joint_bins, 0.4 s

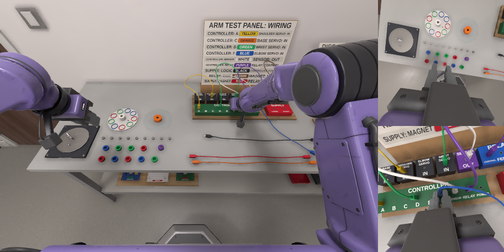R joints 131 -8 -3 93 -80 4 87, 665 -224 62, 63 -1 -78, -1 -100 0, 11. L joints 169 76 35 132 -50 -100 80, 420 291 245, 38 0 -93, 0 -100 0, 21. Torso joints 686. Head 0 52. Camera 124 1 595, 62 0 -78, 0 -100 0

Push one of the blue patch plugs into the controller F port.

131 126 127 131 145 130 112 70 130 130 128 129 129 126 129 57 128 128 128
